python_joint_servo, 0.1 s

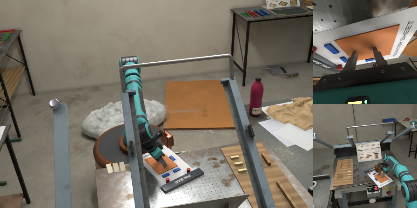R joints 33 19 87 23 84 -118, 735 -335 21, 8 41 -91, -99 16 -1, 46. Base. Camera 1736 -1172 1090, -67 55 -49, 66 75 -6
arm.servo_j([0.576, 0.340, 1.510, 0.402, 1.473, -2.063])
arm.gripper.move(0.046)
base.move(0.000, 0.000, 0.000)

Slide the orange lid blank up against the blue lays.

arm.servo_j([0.569, 0.358, 1.487, 0.405, 1.473, -2.061])
